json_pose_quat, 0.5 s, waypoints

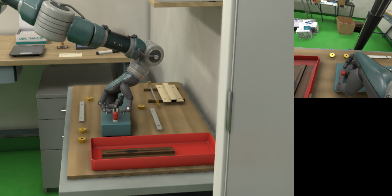R 475 -355 80, -5 -44 -89, -94 34 -11, 12, tips 17 28 106, 18 67 108, 7 43 74, -10 40 66, -21 39 59. Base. Camera 415 -1785 623, 10 94 -32, 99 -11 0
{"arm": {"position": [0.475, -0.355, 0.080], "rotation": [0.151, 0.549, -0.803, 0.173], "gripper": 0.012, "thumb": [0.017, 0.028, 0.106], "index": [0.018, 0.067, 0.108], "middle": [0.007, 0.043, 0.074], "ring": [-0.010, 0.040, 0.066], "little": [-0.021, 0.039, 0.059]}, "base": [0.000, 0.000, 0.000]}

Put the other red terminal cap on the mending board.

{"arm": {"position": [0.474, -0.355, 0.060], "rotation": [0.150, 0.549, -0.804, 0.174], "thumb": [0.017, 0.028, 0.107]}}
